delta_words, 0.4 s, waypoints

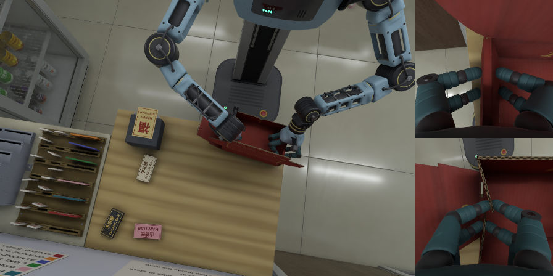R 82 1023 256, 7 97 22, 96 0 -29, 0, tips 18 4 125, 19 17 128, -19 7 123, -19 -7 123. L 277 1043 164, -22 81 -55, -95 -7 29, 16, tips 18 22 110, 19 -10 109, -19 -11 110, -19 30 115. Base. Camera 1919, 0 98 22, 100 0 0

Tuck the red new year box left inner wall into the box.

R down 6 away 1 tipaway 1t500517486i500484494m500489495r500511495 L near 1 tipaway 1 tipleft 2 close 16t500487491i500515487m500516487r500478489 B500500500
